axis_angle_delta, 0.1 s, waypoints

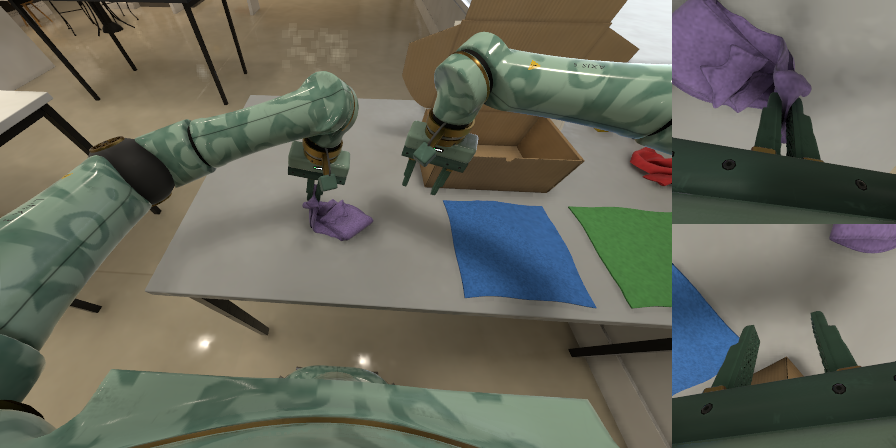R 520 -160 124, 2 0 -100, 36 93 1, 51. L 507 71 87, 0 19 -98, 2 98 19, 7. Base. Head 3 56. Camera 174 3 473, 56 3 -83, 5 -100 0

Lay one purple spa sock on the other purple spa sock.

right position: 0.0 0.0 0.0; rotation: 0.12 0.72 -0.68 0.1
left position: -0.1 -0.6 0.1; rotation: 0.93 -0.37 0.00 1.1; gripper: 0.6
base: 0.0 0.0 0.0
